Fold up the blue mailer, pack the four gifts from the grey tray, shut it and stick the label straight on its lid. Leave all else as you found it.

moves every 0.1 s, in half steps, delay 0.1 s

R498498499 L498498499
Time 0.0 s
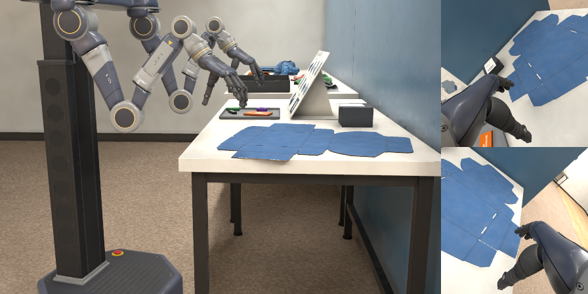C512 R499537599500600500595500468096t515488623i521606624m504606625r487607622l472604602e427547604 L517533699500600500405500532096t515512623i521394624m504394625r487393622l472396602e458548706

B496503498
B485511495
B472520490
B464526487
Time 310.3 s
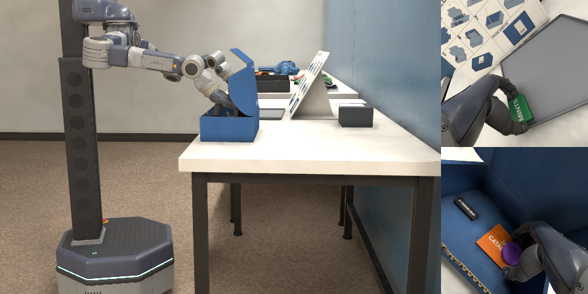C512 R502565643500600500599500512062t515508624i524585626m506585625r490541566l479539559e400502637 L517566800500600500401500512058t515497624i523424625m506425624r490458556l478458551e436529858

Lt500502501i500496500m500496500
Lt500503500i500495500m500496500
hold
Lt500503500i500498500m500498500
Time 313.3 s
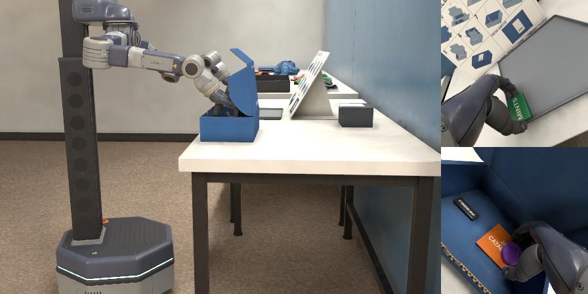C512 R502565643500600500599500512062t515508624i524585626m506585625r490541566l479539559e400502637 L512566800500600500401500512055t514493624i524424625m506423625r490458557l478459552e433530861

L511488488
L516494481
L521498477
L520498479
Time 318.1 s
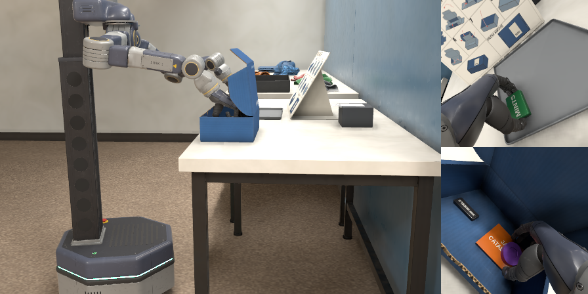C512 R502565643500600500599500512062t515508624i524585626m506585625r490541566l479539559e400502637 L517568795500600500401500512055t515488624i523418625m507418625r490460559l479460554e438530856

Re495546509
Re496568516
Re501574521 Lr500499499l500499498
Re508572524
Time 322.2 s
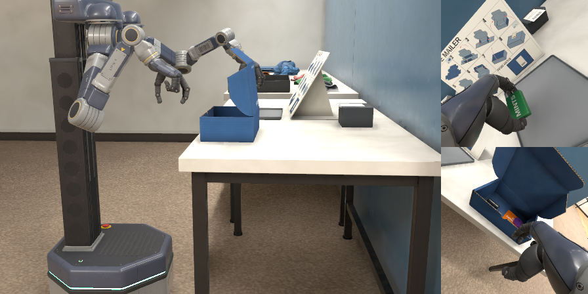C512 R449541641500600501600500491062t515509624i524585626m506585625r490541566l479539559e376552633 L528541770500600500403500526055t515488624i523418625m506418625r490457556l478459551e453518825

B494459449
B496470463
B498484479
hold
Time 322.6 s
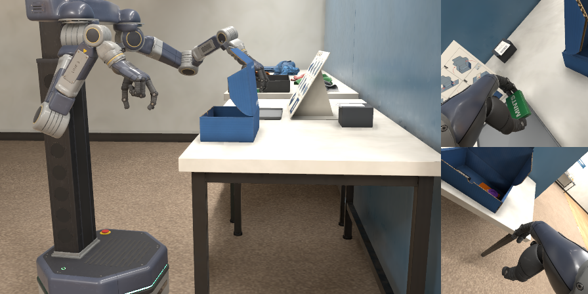C512 R431541616500600501597500477062t515509624i524585626m506585625r490541566l479539559e361552621 L527541732500600501408500539055t515488624i523418625m506418625r490457556l478459551e460518802

hold
hold
hold
hold
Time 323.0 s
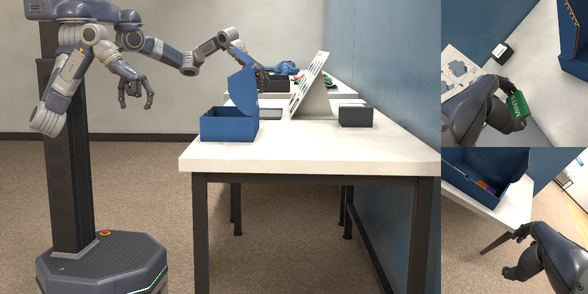C512 R431540617500600500597500477062t515509624i524585626m506585625r490541566l479539559e361552621 L528541733500600500408500539055t515488624i523418625m506418625r490457556l478459551e460518802

hold
hold
hold
L458500481500498500500
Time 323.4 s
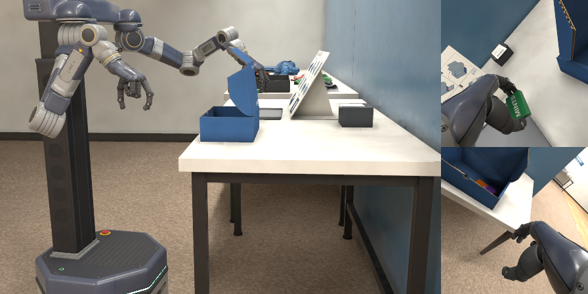C512 R431541616500600500597500477062t515509624i524585626m506585625r490541566l479539559e361552621 L527541732500600500408500539055t515488624i523418625m506418625r490457556l478459551e460518802

L417502457500494500500
L401504448500494500500
L402504446500494500500e505512482
L407504445500494500500e514502473
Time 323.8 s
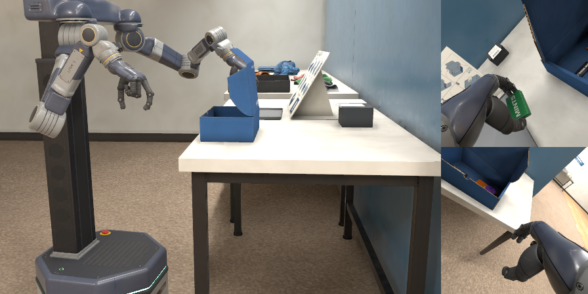C512 R431541616500600500597500477062t515509624i524585626m506585625r490541566l479539559e361552621 L511542723500600500407500536055t515488624i523418625m506418625r490457556l478459551e460522799

L415504438502492501500
L435504421501492503500
L458502404499490502500
L478502396500490500500e538482396
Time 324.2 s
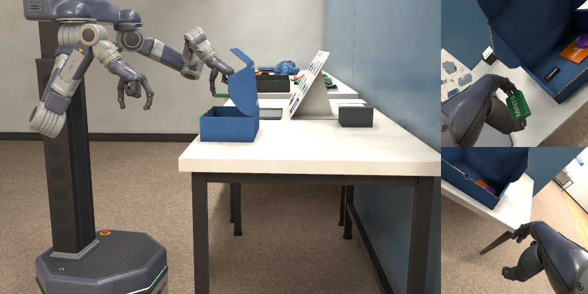C512 R431541616500600500597500477062t515509624i524585626m506585625r490541566l479539559e361552621 L496543707500600500405500530055t515488624i523418625m506418625r490457556l478459551e467521785

L487502394500490500500e532476395
L502504397500490500500e521478394
L515508397500490500500e512480396
L524508398498492499500e504478401
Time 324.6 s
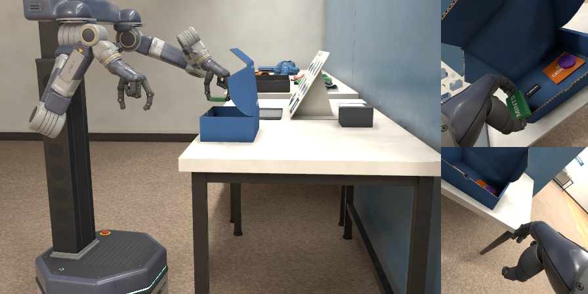C512 R431541616500600500597500477062t515509624i524585626m506585625r490541566l479539559e361552621 L495544684500600501402499522055t515488624i523418625m506418625r490457556l478459551e472516762

L528510399498492499500e496478403
L532510399498490499500e488474401
L530508407498492499500
L518504444499496497500
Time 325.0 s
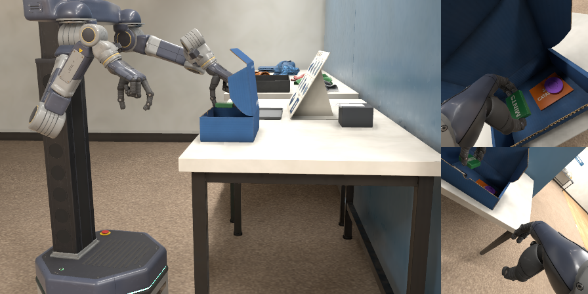C512 R431541616500600500597500477062t515509624i524585626m506585625r490541566l479539559e361552621 L501547661499600501401499515055t515488624i523418625m506418625r490457556l478459551e470511740

L507500483499498497500
hold
hold
L500500504498500499500
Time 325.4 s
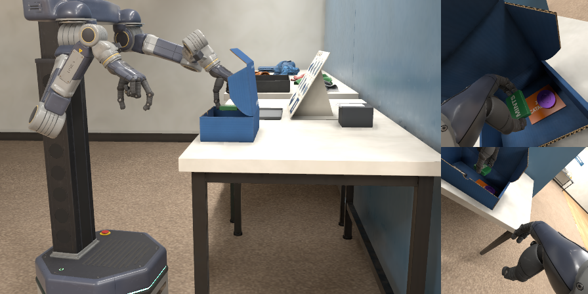C512 R431541616500600500597500477062t515509624i524585626m506585625r490541566l479539559e361552621 L503547657500600501401500514055t515488624i523418625m506418625r490457556l478459551e469510738

hold
L500516500
L499548497
L499568497
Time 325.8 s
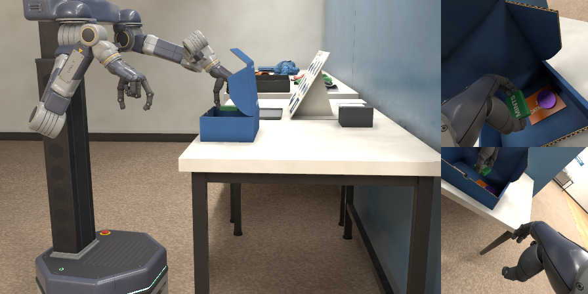C512 R431541616500600500597500477062t515509624i524585626m506585625r490541566l479539559e361552621 L503550656500600500401500513055t515488624i523418625m506418625r490457556l478459551e468513738

L500568500
L499554502498500499500
L497538501
L499522502e499504502
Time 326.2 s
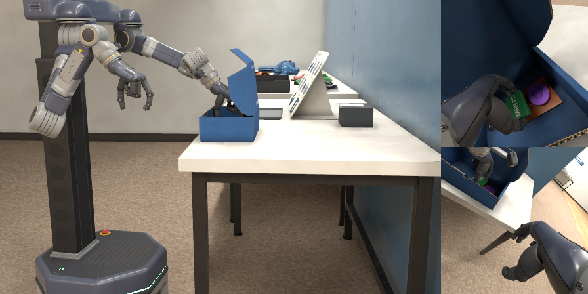C512 R431541616500600500597500477062t515509624i524585626m506585625r490541566l479539559e361552621 L503564656500600500401500514055t515488624i523418625m506418625r490457556l478459551e466519738

hold
Lt500491499i500505500m500504499
Lt500499500i500500501m500500501
Lt500501500i500498500m500498500
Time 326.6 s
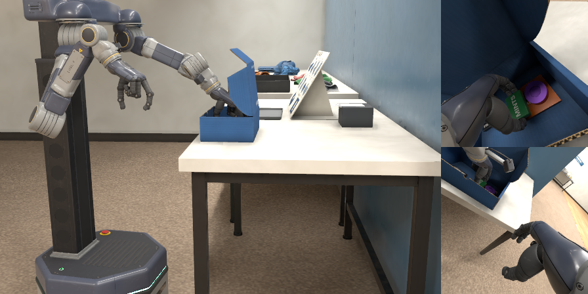C512 R431541616500600500597500477062t515509624i524585626m506585625r490541566l479539559e361552621 L503566656500600499401500513056t515489624i523418625m506418625r490457556l478459551e466519739

Lt500503500i500497500m500497500
Lt500504500i500496499m500496499
Lt500508500i500493500m500493500r500501502l500501501
Lt500506500i500495500m500495500r500500504l501502505
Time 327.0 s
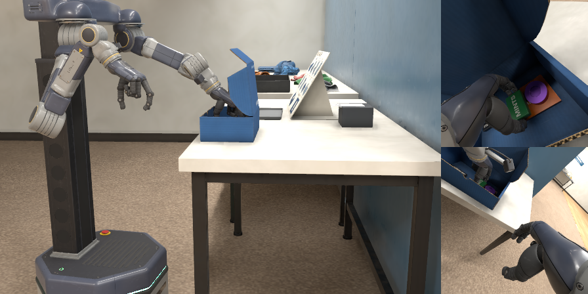C512 R431541616500600500597500477062t515509624i524585626m506585625r490541566l479539559e361552621 L503565656500600499401500513066t515493624i523413625m506413625r490457557l478459551e466519739

Lr500501504l500501504
Ll500501503
Lr500503504l500501504
Lr500502504l501501504
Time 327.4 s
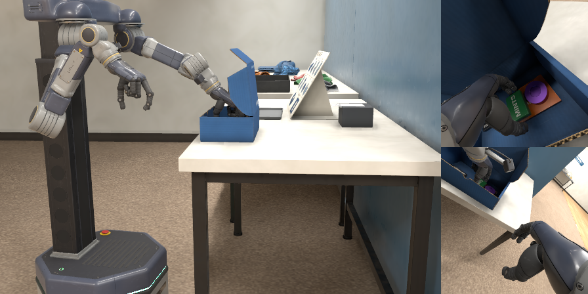C512 R431541616500600500597500477062t515509624i524585626m506585625r490541566l479539559e361552621 L503565656500600499401500513072t515497624i523410626m506410626r490459561l478461556e466519739

Lr500501504l501500504
Lr500500502
Lt500499500r500500502
hold
R512496499499494497500 L499474502
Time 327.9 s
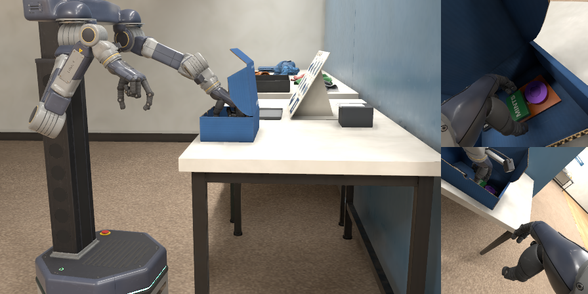C512 R431541616500600500597500477062t515509624i524585626m506585625r490541566l479539559e361552621 L503565656500600499401500513072t515497624i523410626m506410626r490460566l479461559e466519739

R537492494500480491500 L499430502
R555490490501472489500 L495404513500504500500
R559490490501470489500 L488410532499508497500e522470532
R561490491502468488500 L482432561497514494500e524488567
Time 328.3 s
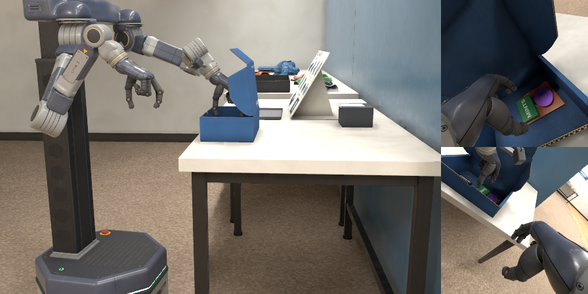C512 R442539614506600502600494495062t515509624i524585626m506585625r490541566l479539559e365549616 L502549658501600499401502516072t515497624i523410626m506410626r490460566l479461560e470513741

R561488491500468487500 L473460587496522491500e519514602
R561488491500470487500 L466478604496528491500e510528623
R559490490500470487500 L464482608496530491500e499530628
R557490489500470487500 L466482609495530488500e483528631
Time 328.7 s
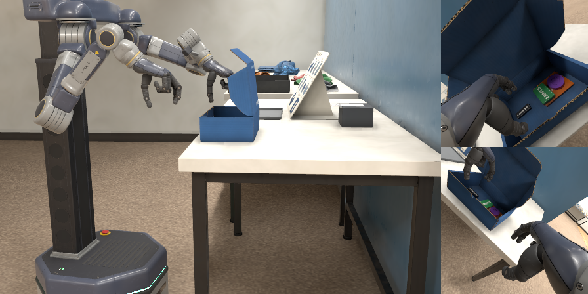C512 R456537612514599505597485518062t515509624i524585626m506585625r490541566l479539559e372546610 L496542679508599494407510534072t515497624i523410626m506410626r490460566l479461560e472517766

R558488488500470487500 L469482608495530488500e469526633
R559490490502470488500 L472482610496530491500e453526633
R561490491502470488500 L477482610496530491500e436526636
R547490493501476489500 L478482611494530490500e416522635
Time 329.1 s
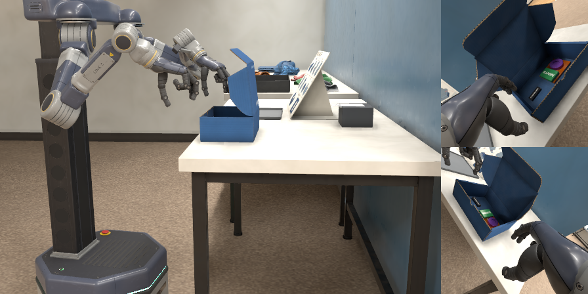C512 R470535609521597511589476540062t515509624i524585626m506585625r490541566l479539559e380540605 L490538702515598488418519554072t515497624i523410626m506410626r490460566l479461560e462523795

R522494498 L478482611494532490500
L482484586496524491500
L492490541
L498498508
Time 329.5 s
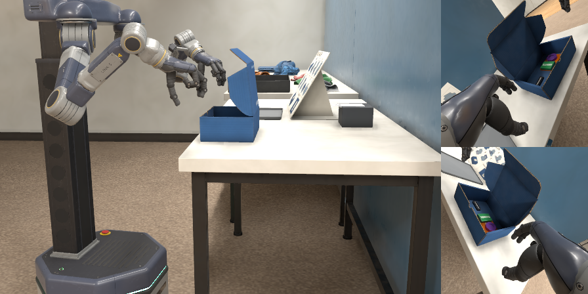C512 R472534609523597512586474544062t515509624i524585626m506585625r490541566l479539559e382539604 L487534719519596482429527565072t515497624i523410626m506410626r490460566l479461560e445526814

R499502497
hold
hold
hold
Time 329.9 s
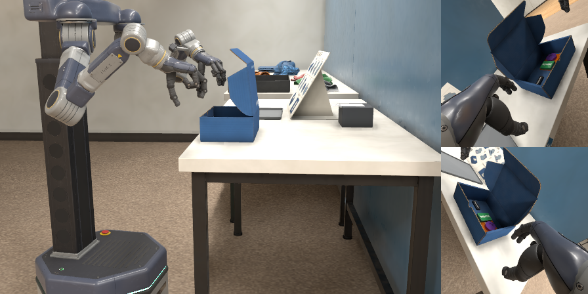C512 R472534609523597512586474544062t515509624i524585626m506585625r490541566l479539559e382539604 L488535718519597482429526565072t515497624i523410626m506410626r490460566l479461560e445526814

R496498503 L497498501
L497498501
R497500501
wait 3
Lt500502500i500497500m500499500r500500501
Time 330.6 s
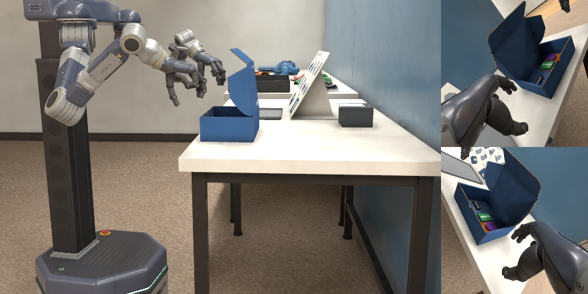C512 R472535609523597512586474544062t515509624i524585626m506585625r490541566l479539559e382539604 L487534718519597482429526565072t515497624i523410626m506410626r490460566l479461560e445526814

Lt500507500i499492500m500495500r500502512l500501504
Lt500512499i498487499m499489500r498488541l501500525
Lt500513499i498488499m498486500r495457554l497477546
Lt500509499i498492499m498489500r497432541l491443541
Li499497499r499451518l492442521
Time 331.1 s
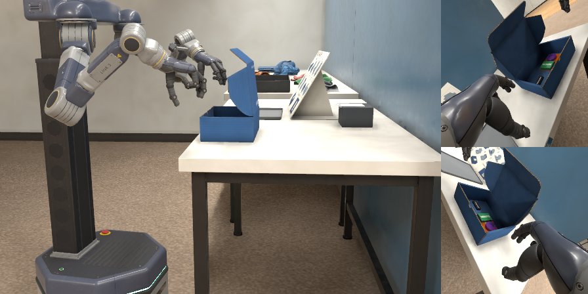C512 R472535609523597512586474544062t515509624i524585626m506585625r490541566l479539559e382539604 L487534718519597482429526565096t515510624i522396625m505397626r487438616l478453597e445526814

Lr502476500l494456497
Lr501490498l501485494
Ll501491495
Rt500498500i499503500m500501500r500499501 Lr500494499
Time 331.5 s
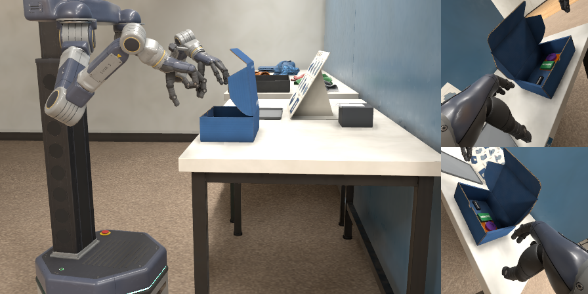C512 R472535609523597512586474544062t515509624i524585626m506585625r490541566l479539559e382539604 L487534718519597482429526565096t515512623i521398625m504394626r488397622l471399604e445526814

Rt500491501i499510501m500507501r500497512l501498505 Ll500498499
Rt500484500i498516500m499514501r499508538l501500525 Ll500499500
Rt501482499i498515499m498518500r495544554l497523546
Ri498510498m498515499r498566542l491557540
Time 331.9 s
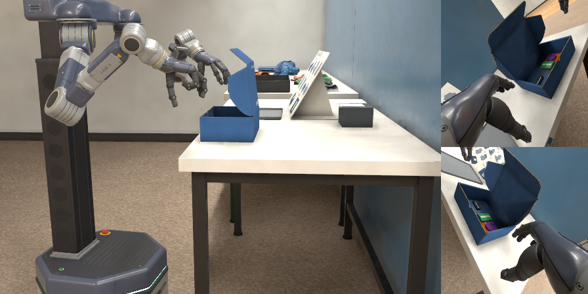C512 R472535609523597512586474544086t514497625i523599626m506595626r489540591l481536575e382539604 L487534718519597482429526565096t515512623i521398626m504394626r488393622l472395602e445526814

Rr499551520l491563518
Rt500498499r501525501l495541499
Rr500512498l500518494
R500498500t500502501i500499500m500497500r500506498l501505498 L500496500498502499500
